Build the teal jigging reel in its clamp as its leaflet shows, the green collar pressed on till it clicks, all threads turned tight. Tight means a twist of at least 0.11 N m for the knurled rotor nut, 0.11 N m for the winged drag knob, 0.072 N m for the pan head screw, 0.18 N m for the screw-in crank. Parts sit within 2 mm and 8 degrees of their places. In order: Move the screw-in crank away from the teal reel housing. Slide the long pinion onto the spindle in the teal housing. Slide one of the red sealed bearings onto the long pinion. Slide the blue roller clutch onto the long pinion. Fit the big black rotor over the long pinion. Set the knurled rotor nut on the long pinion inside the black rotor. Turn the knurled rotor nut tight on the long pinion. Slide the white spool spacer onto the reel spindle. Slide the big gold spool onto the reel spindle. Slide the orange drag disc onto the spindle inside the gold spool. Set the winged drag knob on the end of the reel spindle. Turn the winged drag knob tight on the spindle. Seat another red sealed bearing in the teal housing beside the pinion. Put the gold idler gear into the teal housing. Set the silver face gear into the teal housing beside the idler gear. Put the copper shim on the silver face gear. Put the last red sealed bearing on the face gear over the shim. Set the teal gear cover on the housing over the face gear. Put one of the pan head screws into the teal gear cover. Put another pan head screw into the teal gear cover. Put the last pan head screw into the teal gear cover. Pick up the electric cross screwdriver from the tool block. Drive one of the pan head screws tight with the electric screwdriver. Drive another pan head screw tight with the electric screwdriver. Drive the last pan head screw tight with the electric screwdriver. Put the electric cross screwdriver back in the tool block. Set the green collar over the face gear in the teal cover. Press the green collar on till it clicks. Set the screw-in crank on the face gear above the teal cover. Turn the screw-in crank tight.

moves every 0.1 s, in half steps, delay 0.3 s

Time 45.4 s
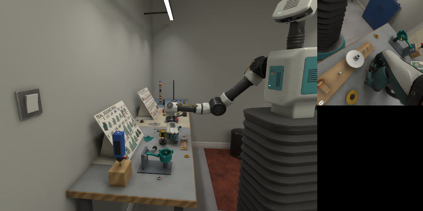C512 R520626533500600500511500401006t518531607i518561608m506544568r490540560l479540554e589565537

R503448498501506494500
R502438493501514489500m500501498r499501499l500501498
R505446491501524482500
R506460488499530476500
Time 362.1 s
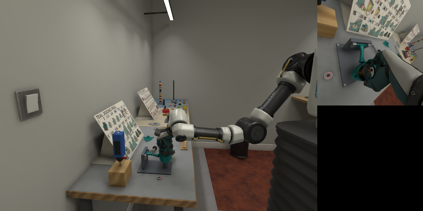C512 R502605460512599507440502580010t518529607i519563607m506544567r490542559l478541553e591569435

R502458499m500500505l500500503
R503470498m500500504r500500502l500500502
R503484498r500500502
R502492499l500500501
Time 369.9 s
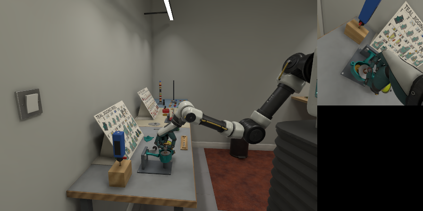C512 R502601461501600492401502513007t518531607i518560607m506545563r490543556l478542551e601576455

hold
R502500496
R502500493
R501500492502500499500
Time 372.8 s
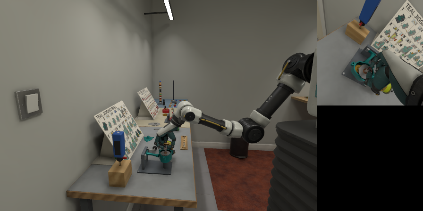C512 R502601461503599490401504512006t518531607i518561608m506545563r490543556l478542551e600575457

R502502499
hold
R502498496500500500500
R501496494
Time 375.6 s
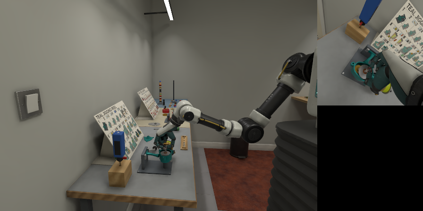C512 R501601460505600497401505513006t518531607i518561608m506545563r490543556l478542551e599575452

R506500505467500503500
R504502502478500501500
R503502498
hold
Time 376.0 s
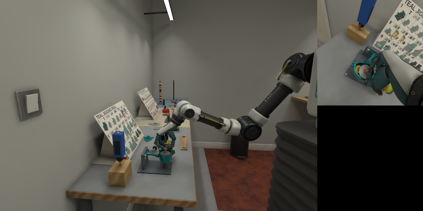C512 R502601461504598478401506512006t518531607i518561608m506545563r490543556l478542551e601575461

R502498496
R501496494
R501496494
R501496494506500501500
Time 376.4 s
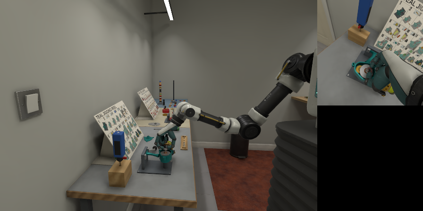C512 R502602460503597474401507511006t518531607i518561608m506545563r490543556l478542551e602575463

R504496495512500499500
R502498493520500497500
R501498494525500496500
R501498494528498496500
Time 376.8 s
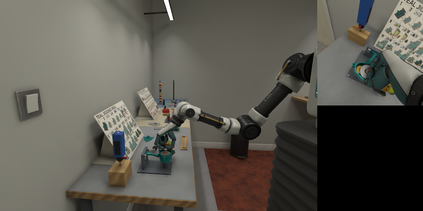C512 R502602460504597478401506512006t518531607i518561608m506545563r490543556l478542551e601575461

R502496496525500496500
R502496499516500498500
hold
hold
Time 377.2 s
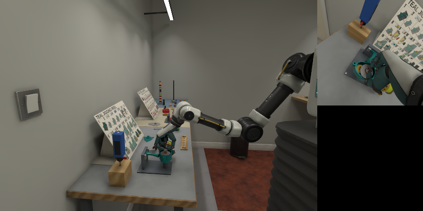C512 R502602460506600494401507512006t518531607i518561608m506545563r490543556l478542551e599575453

hold
hold
R503498498506500501500
R502500496510500500500
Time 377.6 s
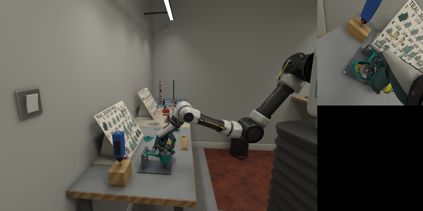C512 R502602460507600497401507513006t518531607i518561608m506545563r490543556l478542551e599575452

hold
hold
hold
R503498500
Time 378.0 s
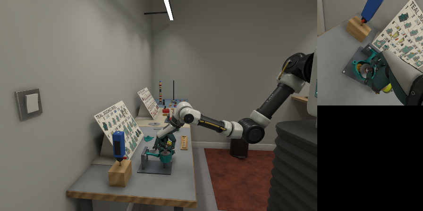C512 R502603460507600501401507513006t518531607i518561608m506545563r490543556l478542551e599575450

R502502499
R502506499
R502506499
R502504499
hold
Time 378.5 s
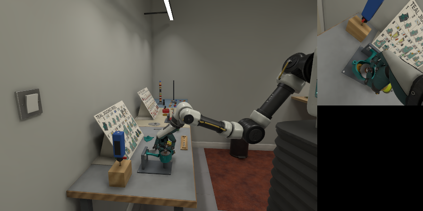C512 R502604460507600501401507513006t518531607i518561608m506545563r490543556l478542551e599575450

Rt500504497i501496498
hold
hold
Rt500502499i500497499
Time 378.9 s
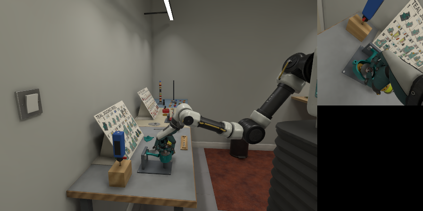C512 R502605460507600501401507513006t518531607i518561608m506545563r490543556l478542551e599575450

Rt500499500i500499500
Rt500497500i500502500
Rt500495502i500504500
Rt500497500
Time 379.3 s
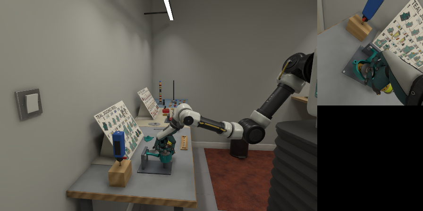C512 R502605460507600501401507513006t518532606i518561608m506545563r490543556l478542551e599575450

Rm500499505r500500503l501498502
R503490498t500501499i499501500m500499506r500499504l500499503
R503482498m500500506r500498507l501498505
R502470499m500500506r500499504l500499503
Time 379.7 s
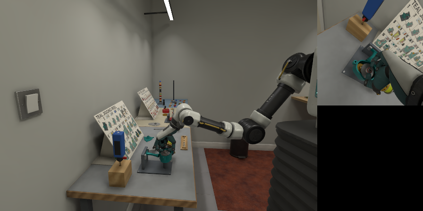C512 R502605460507600501401507513012t518527607i518565608m506545563r490543556l478542551e599575450

R502460499m500499505r500501503
R502456499r500500502l500500502
R503460498m500500502r500500502
R503470498
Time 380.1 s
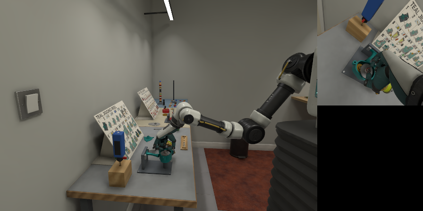C512 R502601460507600501401507513011t518528607i517565608m506544572r490541562l478540556e598575450

R502482499r500499501l500500502
Rr500499501
Rr500499501l501500501
Rl501500501
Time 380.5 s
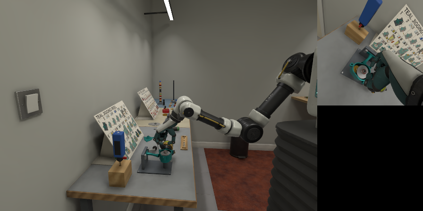C512 R502595460507600501401507513011t518528607i517565608m506544574r490541565l478539558e596574450

R504496505500502500500t499496500i499504500
R512496536501514502500
R522498574500526503500i500503500
R529500596501534504500t500499500
R529502604501536504500
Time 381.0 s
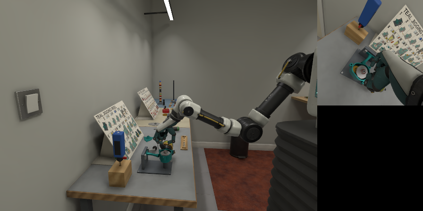C512 R502595461507600501401507514014t517526606i517568608m506544574r490540566l479539560e597574452

R530506601501536504500
R529510599501536504500
R529516596501536502500
R527520598501536502500
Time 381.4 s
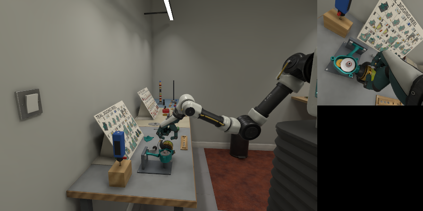C512 R507596480504600500407504536017t517524606i517569608m506544574r490540566l479539560e603575466

R526524596501534502500
R525526592502532503500
R522520571502526503500
R515512546501518502500
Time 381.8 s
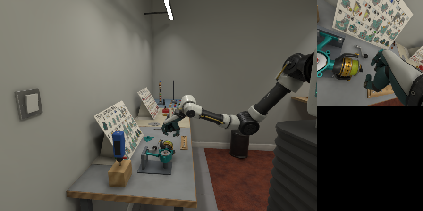C512 R512600500503600499418503558017t517524606i517569608m506544574r490540566l479539560e608573478

R509502521
hold
R502496499
hold
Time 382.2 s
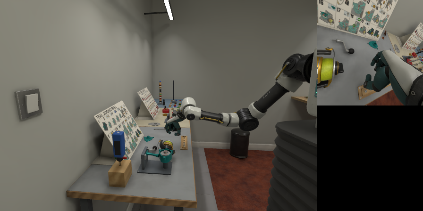C512 R515604513502600499429501570017t517524606i517569608m506544574r490540566l479539560e611571484

hold
B502497500
B510490501
B520480502
B529471503
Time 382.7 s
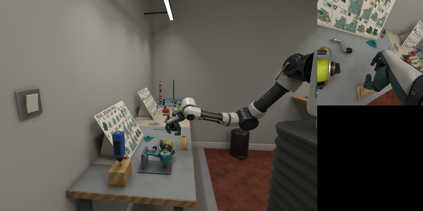C512 R516604513502600500429501570017t517524606i517569608m506544574r490540566l479539560e611571484

B536463503
B542458504
B543457504
R502496496 B541460504
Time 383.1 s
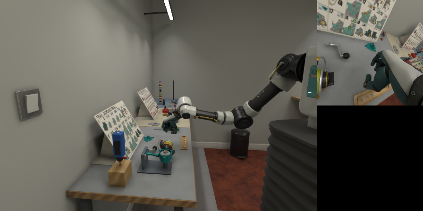C512 R505603520501600500428501570017t517524606i517569608m506544574r490540566l479539560e597571494

B536464504
B529471503
B520480502
B510490501
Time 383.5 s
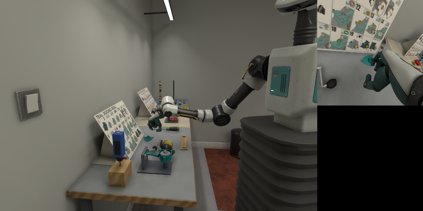C512 R482605536502600500427502569017t517524606i517569608m506544574r490540566l479539560e577571509

hold
hold
hold
hold
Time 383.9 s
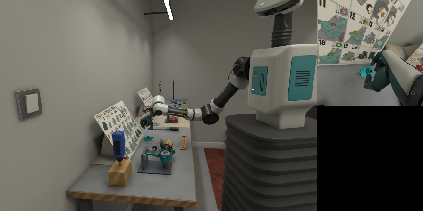C512 R474604541502600500427502568017t517524606i517569608m506544574r490540566l479539560e571572514

hold
hold
hold
hold
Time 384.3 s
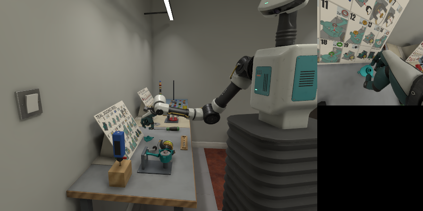C512 R475604540502600500427501568017t517524606i517569608m506544574r490540566l479539560e571571514

hold
hold
R514512537501514502500
R523526573500526503500
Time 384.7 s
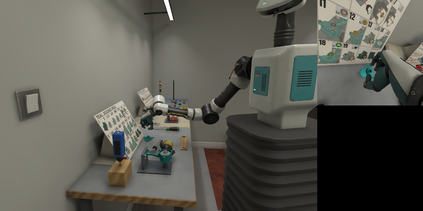C512 R474604541502600500427501568017t517524606i517569608m506544574r490540566l479539560e571571514

R526528576500528503500
R517518552500520503500
R510508525
hold
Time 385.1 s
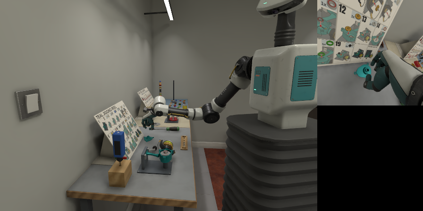C512 R477608549501600500435501576017t517524606i517569608m506544574r490540566l479539560e573570518

hold
hold
hold
R492522496
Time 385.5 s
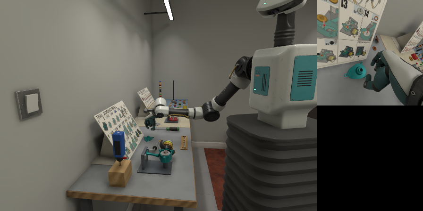C512 R479610555500600499440500580017t517524606i517569608m506544574r490540566l479539560e573569519

R482548496502500499500
R484556495
R489542496
R497528500
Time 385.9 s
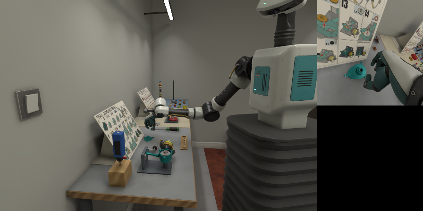C512 R477613554500600499440500580017t517524606i517569608m506544574r490540566l479539560e571570516

R502522499
R503512500501502502500
R503506498
hold
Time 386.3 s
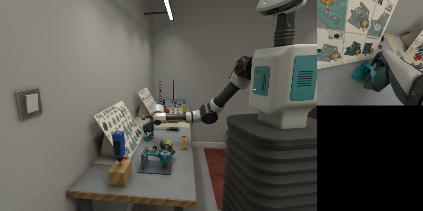C512 R475621554501600500440500580017t517524606i517569608m506544574r490540566l479539560e568571513

hold
hold
R502498499t501505500i501495500
hold
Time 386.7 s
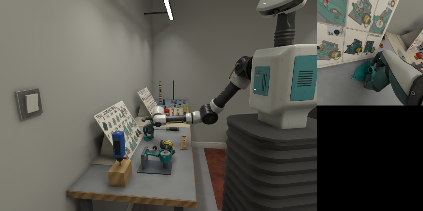C512 R475623554500600500440500580017t517524606i517569608m506544574r490540566l479539560e568571512

Ri500495500
Rt500502500i500495500
Ri500495500
Rt500502500i501495500
Rt500503500i501495500
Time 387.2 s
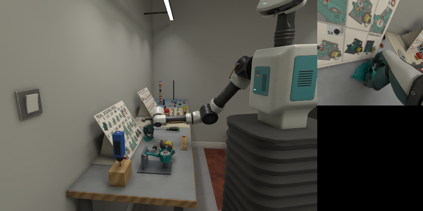C512 R475624554500600500440500580010t518529607i518564608m506544574r490540566l479539560e568571512

Rt500500499i500499499
Rt500502498i500497497m500500499r500500499l500500499
Rt501505497i501495496m500500497r500500497l500500497
hold
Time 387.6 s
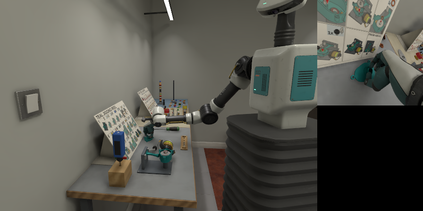C512 R475623554500600500440500580006t517531607i518560609m506544574r490540566l479539560e568571512

Ri501494497m500500497r500500497l501500497
Rt500504498m500500497r500500497
Rm500500497r500500497l501501498
Rm500500497r500500497l500500498
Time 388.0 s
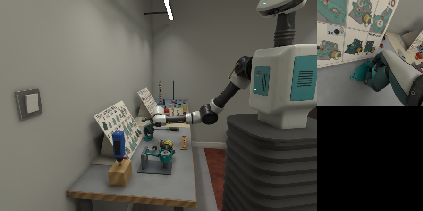C512 R475623554500600500440500580005t518532606i518560608m507544572r490540563l479539557e568571512

R502496499
R502492499m500500497r500501497l500500498
R502486499
R501470494m500500497l500501498
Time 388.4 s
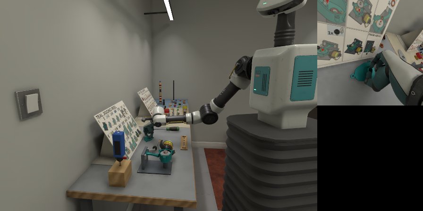C512 R475623554500600500440500580005t518532606i518560608m507544568r490540560l479540554e568571512

R500450490
R495434474m500501498r499501499l500501499
R490428447502500499500
R483432422
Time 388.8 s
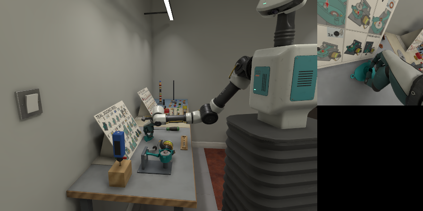C512 R475620554500600500440500580005t518532606i518560608m507544564r491541557l479540552e569571513

R480438409502498499500r500502499l500501499
R481444403
R481450403
R481454403
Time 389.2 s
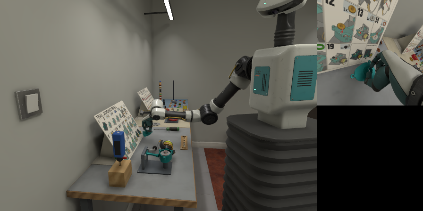C512 R473608543500600501440499580005t518532606i518560608m507545563r490542556l478541551e566572507

R481456401
R483456402
R483456399
R486462413
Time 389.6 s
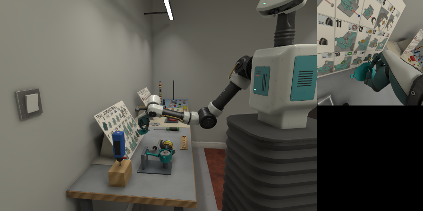C512 R469598524501600502440499580005t518532606i518560608m507545563r490543556l478542551e560573493

R490470435
R495482464
R499490486
R502496496
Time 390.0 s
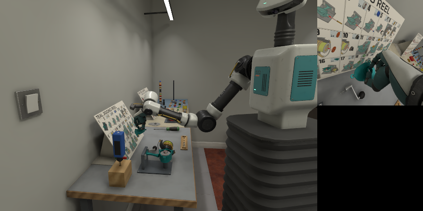C512 R465591506501600502440499580005t518532606i518560608m507545563r490543556l478542551e554572479

hold
hold
hold
B496504500
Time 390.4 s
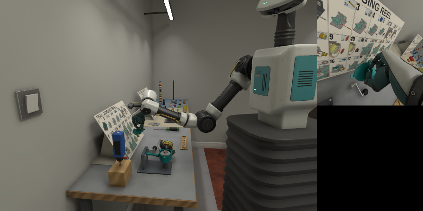C512 R464590503501600501440499580005t518532606i518560608m507545563r490543556l478542551e554571478

B489512500
R506492495501500502500 B480521499
B473528499
B468534499
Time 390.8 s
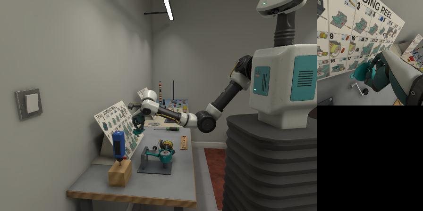C512 R466591502501600501440500580005t518532606i518560608m507545563r490543556l478542551e556571476

B464537499
R498498501 B462539499
B463538499
B465537499
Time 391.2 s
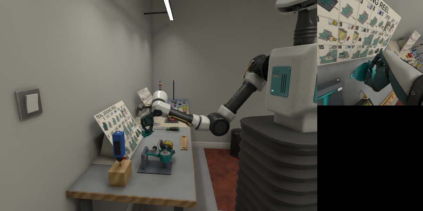C512 R482590489500600502440499580005t518532606i518560608m507545563r490543556l478542551e571572463

Rt498504497 B469533499
B475527499
B482519500
B489511500
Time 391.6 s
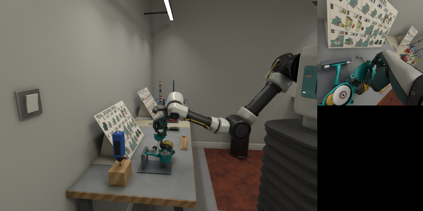C512 R499590476500600502440499580005t518532606i518560608m507545563r490543556l478542551e588571450

hold
hold
hold
hold
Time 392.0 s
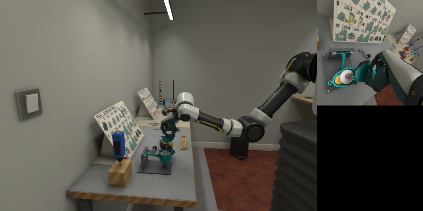C512 R506589471500600502440498580005t517532606i518560608m507545563r490543556l478542551e594571446

hold
hold
hold
hold
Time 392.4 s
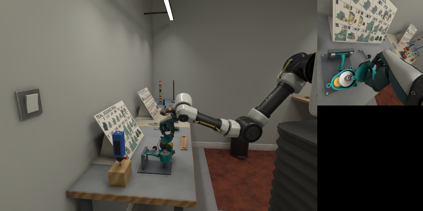C512 R505590472500600502440499580005t517532606i518560608m507545563r490543556l478542551e594571446

hold
hold
hold
R495500464
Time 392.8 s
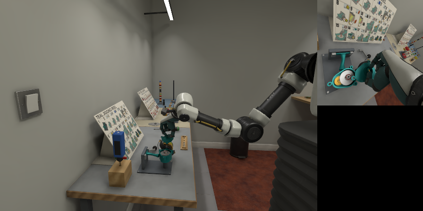C512 R505590472500600502440499580005t517532606i518560608m507545563r490543556l478542551e594571446

R489506433498500501500
R488506429t501503498
R492504451498500501500
R496500475
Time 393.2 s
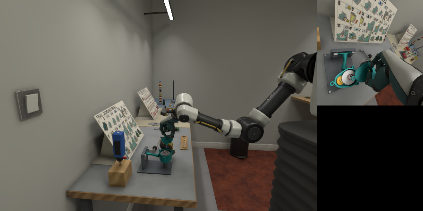C512 R504591466500600501440499580005t517532606i518560608m507545563r490543556l478542551e593571441

hold
hold
hold
hold
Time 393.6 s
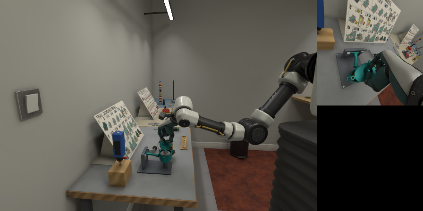C512 R502592460500600500440500580005t518532607i518560608m507545563r490543556l478542551e593570436

R503508498489500506500
R504520499480500513500
R505528504475500517500
R505526504475500517500
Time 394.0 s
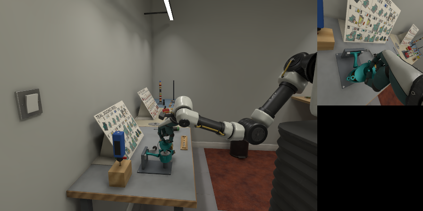C512 R502592459499600498440501580005t518532607i518560608m507545563r490543556l478542551e593571437

R504522502484502512500
R502518499
R500514497
R500508497
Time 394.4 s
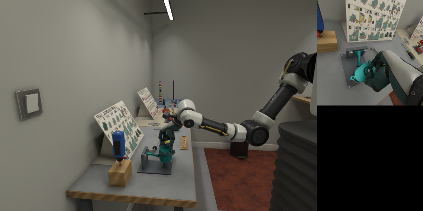C512 R502598460489598483440507580005t518532607i518560608m507545563r490543556l478542551e599575443

R503506498
R504506499
hold
R502504499
